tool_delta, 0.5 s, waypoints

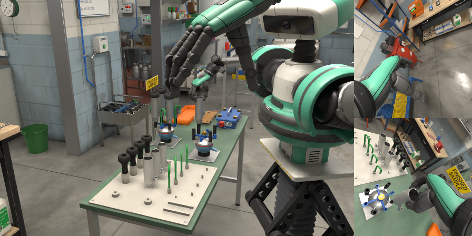R 115 480 1649, -1 100 3, -96 0 -28, 35, tips 16 21 124, 24 71 125, 7 72 125, -10 43 56, -22 42 51. L 53 111 454, 0 100 -1, 99 0 11, 96, tips 15 12 123, 21 -106 124, 4 -106 125, -13 -107 122, -28 -104 102. Base. Camera 780, 0 34 94, 100 1 0

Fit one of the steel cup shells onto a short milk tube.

R501500511500500501485t501528492i498487497m499485495r500500500l501499501 L500500500 B500500500
